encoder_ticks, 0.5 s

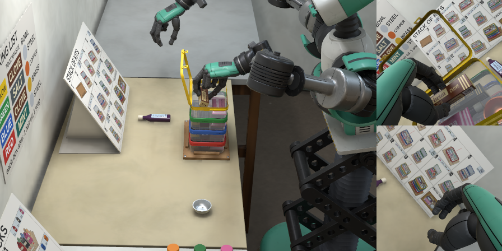R joints 108 72 -88 95 91 -58 3, 595 -337 203, 8 2 -100, 93 35 8, 25, tips 15 27 124, 23 67 125, 6 67 125, -10 40 66, -22 39 60. L joints 123 23 -106 128 45 -89 106, 464 -16 179, 38 5 -92, -92 6 -38, 20, tips 15 -29 124, 23 -64 125, 6 -63 125, -10 -42 56, -22 -41 51. Torso joints 202. Base. Camera 525 1581 1075, -1 -84 -54, -100 0 1
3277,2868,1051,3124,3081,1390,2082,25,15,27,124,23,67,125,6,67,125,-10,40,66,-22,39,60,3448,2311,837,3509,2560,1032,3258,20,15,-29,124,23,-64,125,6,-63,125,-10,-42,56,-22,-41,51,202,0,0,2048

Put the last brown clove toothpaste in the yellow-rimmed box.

3275,2868,1050,3124,3081,1391,2082,26,15,27,125,23,67,126,6,67,125,-10,40,66,-21,39,60,3441,2306,826,3507,2548,1034,3266,23,15,-28,124,23,-66,125,7,-65,125,-10,-42,56,-21,-41,51,203,0,0,2048
